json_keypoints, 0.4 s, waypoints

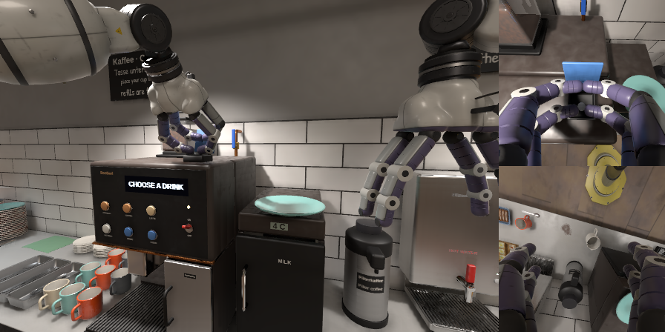R 565 -356 75, 0 0 -100, 0 100 0, 202, tips 29 -117 235, 29 116 235, -29 116 235, -29 -116 235. L 850 162 195, 64 -18 -74, -27 -96 0, 0, tips 29 13 210, 29 -10 210, -29 -19 210, -29 19 211. Camera 163 0 200, 100 1 -10, 1 -100 0
{"right": {"points": [565.3, -356.0, 195.2, 565.3, -466.8, 75.2, 565.5, -245.1, 75.3], "thumb": [29.5, -116.6, 234.7], "index": [29.5, 116.4, 234.7], "middle": [-29.5, 116.4, 234.7], "ring": [-29.5, -116.4, 234.7]}, "left": {"points": [773.0, 184.0, 284.5, 847.4, 152.7, 195.2, 852.8, 172.0, 195.2], "thumb": [29.5, 13.1, 209.9], "index": [29.5, -9.7, 210.0], "middle": [-29.5, -18.7, 210.1], "ring": [-29.5, 18.6, 210.7]}}

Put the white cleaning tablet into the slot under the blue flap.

{"right": {"points": [564.8, -356.0, 195.4, 564.7, -466.8, 75.4, 565.0, -245.1, 75.4]}, "left": {"points": [772.8, 183.9, 283.4, 847.2, 152.8, 194.0, 852.6, 172.1, 194.1], "thumb": [29.5, 11.9, 209.9], "index": [29.5, -7.6, 209.2], "middle": [-29.5, -16.5, 209.0], "ring": [-29.5, 16.0, 208.8]}}
